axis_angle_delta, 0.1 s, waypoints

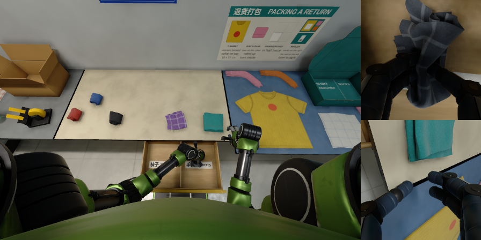R 422 -293 884, 64 0 -77, 77 0 64, 20, tips 0 -19 145, 12 18 146, -12 18 146. L 311 -99 703, 5 1 -100, 1 -100 -1, 1, tips 0 14 145, 12 -5 146, -12 -4 146. Base. Head 0 62. Camera 96 -1 1665, 47 0 -88, 0 -100 0

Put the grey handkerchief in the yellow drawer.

right position: 0.0 0.1 0.0; rotation: -0.62 0.59 0.52 0.3; gripper: 2.0; thumb: 0.0 -0.1 0.0; index: 0.0 -0.1 -0.1; middle: 0.0 0.0 0.0
left position: 0.1 0.2 -0.5; rotation: -0.12 0.23 0.97 0.4; gripper: 0.0; thumb: 0.0 -1.3 -0.5; index: 0.0 1.0 -0.4; middle: 0.0 1.0 -0.4
base: 0.0 0.1 0.0
head: 0.2 0.0
